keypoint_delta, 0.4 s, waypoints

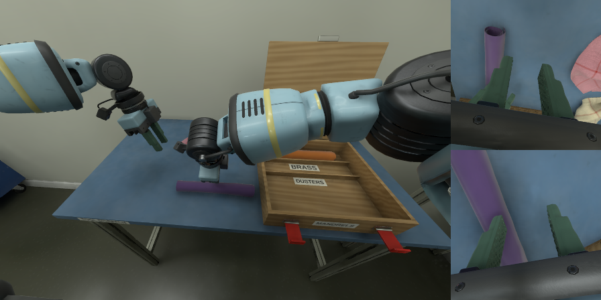R -34 385 320, 4 93 36, 8 -37 93, 47. L -203 298 363, 26 97 -2, 9 0 100, 30. Base. Head 5 42. Camera 451, 0 67 74, 100 0 0

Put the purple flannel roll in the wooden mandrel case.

R499499504494498422497535440 L500500500 E500500
